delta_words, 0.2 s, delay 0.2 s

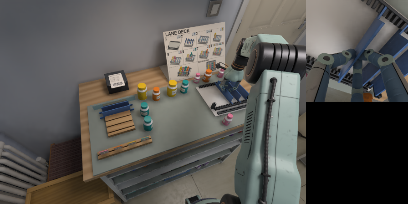R 409 601 604, -3 100 -2, 95 3 30, 1, tips 0 -10 146, 6 5 145, -6 5 146. Base. Head -19 50. Camera 1518, 0 76 65, 100 0 0

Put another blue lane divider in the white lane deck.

R right 1 down 4 tipaway 1 close 1t500510494i491493494m511493493 B500500500
